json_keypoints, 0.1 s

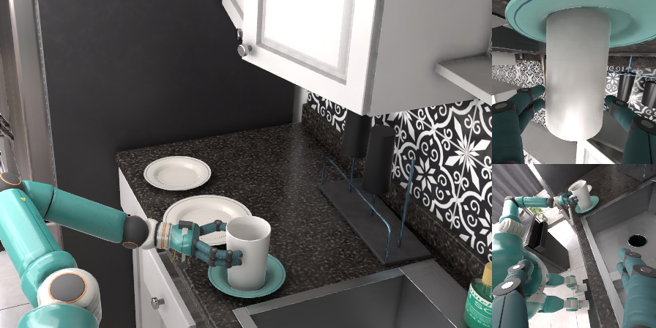R 467 -86 230, -22 82 -53, 91 -2 -42, 126, tips 0 -75 146, 12 74 147, -12 74 147. L 462 460 107, 93 -35 -5, 35 93 1, 90, tips 0 56 146, 12 -51 147, -12 -52 147. Camera 43 -838 1088, 28 82 -49, 95 -30 4
{"right": {"points": [494.2, -184.2, 292.9, 401.0, -84.2, 260.2, 533.8, -87.2, 199.3], "thumb": [0.0, -74.9, 145.6], "index": [11.5, 73.6, 146.7], "middle": [-11.5, 73.6, 146.7]}, "left": {"points": [349.6, 502.0, 113.4, 481.2, 511.2, 107.2, 442.1, 407.9, 106.5], "thumb": [0.0, 55.7, 145.8], "index": [11.5, -51.2, 146.9], "middle": [-11.5, -52.5, 146.8]}}

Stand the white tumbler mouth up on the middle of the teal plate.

{"right": {"points": [494.2, -184.1, 292.8, 401.1, -84.2, 260.1, 533.8, -87.2, 199.2]}, "left": {"points": [350.1, 501.6, 113.2, 482.6, 513.0, 107.5, 441.8, 405.3, 106.2], "thumb": [0.0, 57.4, 145.8], "index": [11.5, -55.3, 146.8], "middle": [-11.5, -54.2, 146.8]}}
